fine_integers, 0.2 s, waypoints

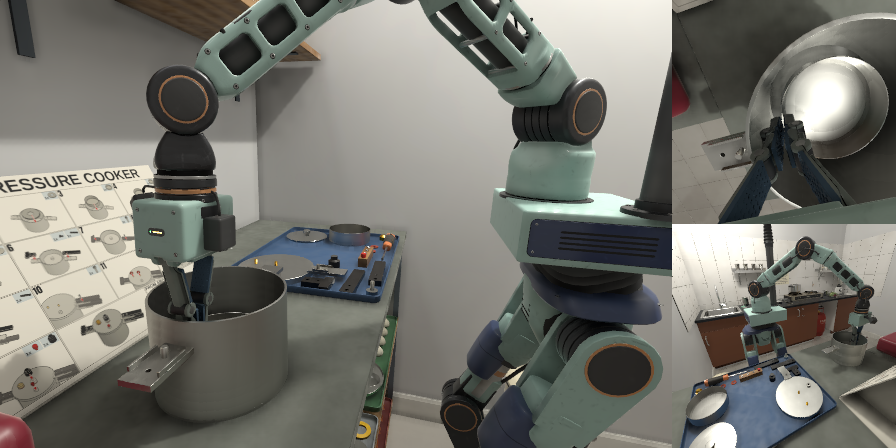R 492 400 879, 0 5 -100, 0 -100 -5, 4. Base. Camera 235 719 1124, 25 -94 -23, -97 -26 2
49167,40039,87868,-30935,-14,-24,359,0,0,0

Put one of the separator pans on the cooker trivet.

49182,40008,87475,-30588,-3,12,0,1,0,0
